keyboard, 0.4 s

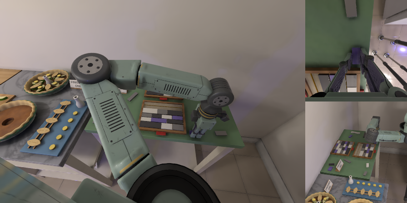R 198 493 259, 0 100 0, -11 0 -99, 22. Base. Head 22 48. Camera 1314, 0 74 67, 100 0 0

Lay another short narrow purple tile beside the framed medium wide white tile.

> a19 r33 w13 k1 x6
